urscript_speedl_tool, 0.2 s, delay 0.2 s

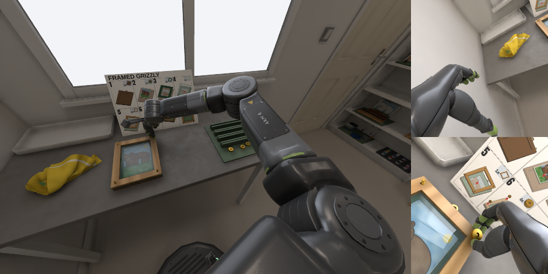R -240 492 490, 0 100 0, -58 0 81, 16, tips 14 31 124, 24 62 125, 6 61 125, -10 43 56, -22 42 51. L -480 193 -115, 0 100 0, 59 0 -81, 96, tips 15 12 123, 21 -106 124, 4 -106 125, -13 -107 122, -28 -104 102. Base. Head -36 40. Camera 541, 4 71 71, 100 -6 0

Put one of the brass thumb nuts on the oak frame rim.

speedl(in_tool([-0.002, 0.001, 0.000, -0.04, 0.01, 2.01]), a=5) # right
rq_move(251) # right
set_thumb([0.000, 0.000, 0.000]) # right
set_index([0.000, 0.000, 0.000]) # right
set_middle([0.000, 0.000, 0.000]) # right
set_ring([0.000, 0.000, 0.000]) # right
set_little([0.000, 0.000, 0.000]) # right
speedl(in_tool([-0.002, 0.000, 0.001, 0.00, 0.00, 0.00]), a=5) # left
rq_move(0) # left
set_thumb([0.000, 0.000, 0.000]) # left
set_index([0.000, 0.000, 0.000]) # left
set_middle([0.000, 0.000, 0.000]) # left
set_ring([0.000, 0.000, 0.000]) # left
set_little([0.000, 0.000, 0.000]) # left
set_base([0.000, 0.000, 0.00])
set_head([0.00, 0.00])
